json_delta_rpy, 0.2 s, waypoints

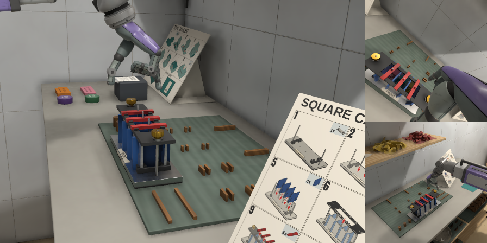R 647 27 1023, -18 0 -98, 98 -12 -18, 61, tips 15 -7 122, 15 102 119, 7 36 86, -8 31 78, -18 32 70. Base. Camera 343 -800 1229, 43 84 -32, 90 -44 4

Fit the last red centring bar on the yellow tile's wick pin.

{"arm": {"position": {"x": -23.3, "y": -1.2, "z": 23.6}, "rotation": {"roll": 0.0, "pitch": 3.9, "yaw": 0.0}, "thumb": {"thumb_x": 0.1, "thumb_y": -0.1, "thumb_z": 0.0}, "index": {"index_x": -0.1, "index_y": 0.1, "index_z": 0.3}, "middle": {"middle_x": 0.0, "middle_y": 0.0, "middle_z": 0.1}, "ring": {"ring_x": 0.0, "ring_y": 0.0, "ring_z": -1.0}, "little": {"little_x": 0.9, "little_y": 0.5, "little_z": -0.2}}, "base": {"forward": -0.3, "left": 0.0, "turn_left": 0.0}}
